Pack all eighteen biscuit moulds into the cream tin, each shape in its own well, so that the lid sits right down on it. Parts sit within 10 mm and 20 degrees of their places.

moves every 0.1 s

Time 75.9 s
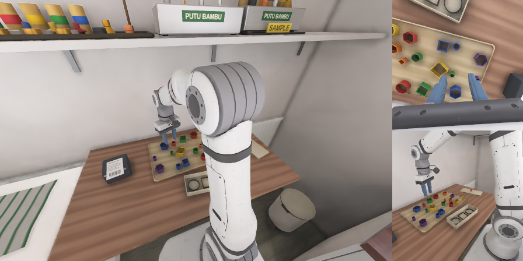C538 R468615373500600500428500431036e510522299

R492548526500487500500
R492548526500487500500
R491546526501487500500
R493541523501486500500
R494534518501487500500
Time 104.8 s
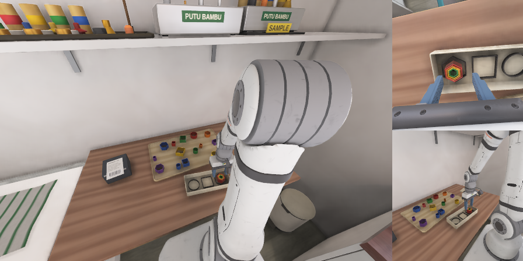C538 R529646347501600500403501474055e526518286

R456492508500491500500
R449496509500488500500
R445498509500486501500
R443499510500486501500
R443500510500486501500
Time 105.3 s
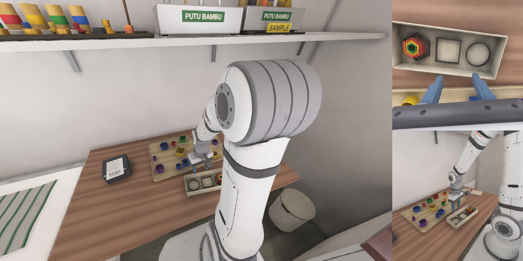C538 R503644351501600501411501455055e521518289

R443501510500486501500
R443501510500486501500
R443501510500486501500
R443501511500485501500
R443502511500485501500
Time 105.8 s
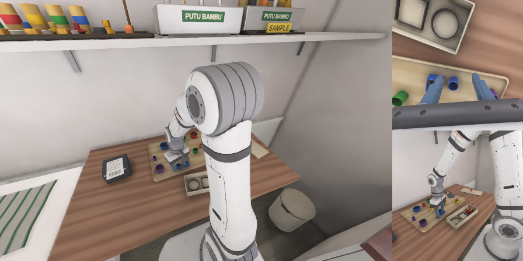C538 R475645356501600501425501434055e511521297

R444504510500486500500
R446507509500486500500
R454508508500486501500
R463508507500486501500
R475506505500489501500
